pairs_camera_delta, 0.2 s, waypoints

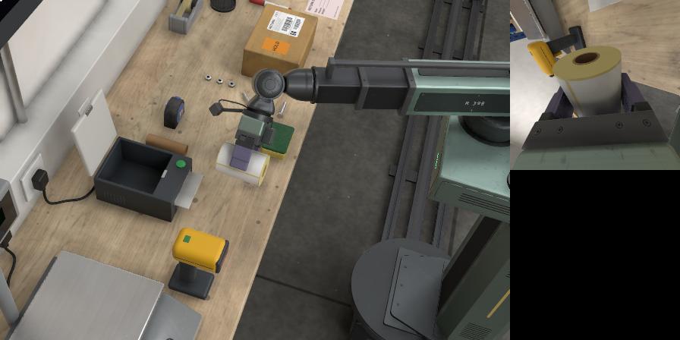R -27 -17 1485, -31 94 12, 17 -7 98, 71. Camera 2213, 10 -62 -78

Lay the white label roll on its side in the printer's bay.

position x=-2 y=+0 z=+0 rotation rx=-0.1 ry=+0.8 rz=+1.0 grip=-8
